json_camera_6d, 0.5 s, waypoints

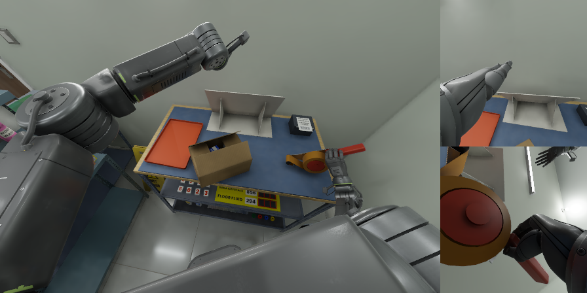R 510 32 686, 44 -64 62, -66 -71 -26, 16, tips 14 24 104, 16 53 105, 4 52 104, -11 51 102, -23 49 92. L 44 -262 521, 53 26 81, 33 82 -47, 25, tips 46 -87 62, 22 -120 81, 4 -129 85, -15 -122 82, -34 -104 71. Base. Head -16 51. Camera 1563, 0 -62 -78
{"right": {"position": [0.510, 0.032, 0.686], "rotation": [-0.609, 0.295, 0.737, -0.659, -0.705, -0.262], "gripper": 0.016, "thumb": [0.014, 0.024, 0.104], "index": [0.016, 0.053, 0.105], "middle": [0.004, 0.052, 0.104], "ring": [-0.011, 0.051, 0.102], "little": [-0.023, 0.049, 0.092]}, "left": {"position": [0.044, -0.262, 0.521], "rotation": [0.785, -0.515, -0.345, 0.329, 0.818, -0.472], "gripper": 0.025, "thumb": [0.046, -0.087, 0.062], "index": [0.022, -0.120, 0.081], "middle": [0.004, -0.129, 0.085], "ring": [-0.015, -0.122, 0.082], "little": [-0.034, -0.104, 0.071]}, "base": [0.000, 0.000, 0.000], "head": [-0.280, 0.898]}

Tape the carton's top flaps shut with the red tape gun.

{"right": {"position": [0.509, 0.015, 0.671], "rotation": [-0.615, 0.273, 0.740, -0.721, -0.574, -0.388], "gripper": 0.001, "thumb": [0.014, 0.060, 0.085], "index": [0.017, 0.033, 0.097], "middle": [0.003, 0.044, 0.101], "ring": [-0.010, 0.048, 0.101], "little": [-0.022, 0.047, 0.091]}, "left": {"position": [0.044, -0.261, 0.520], "rotation": [0.785, -0.515, -0.345, 0.329, 0.818, -0.472], "gripper": 0.025, "thumb": [0.046, -0.087, 0.062], "index": [0.022, -0.120, 0.081], "middle": [0.004, -0.129, 0.085], "ring": [-0.015, -0.122, 0.082], "little": [-0.033, -0.103, 0.072]}, "base": [0.000, 0.000, 0.000], "head": [-0.278, 0.899]}
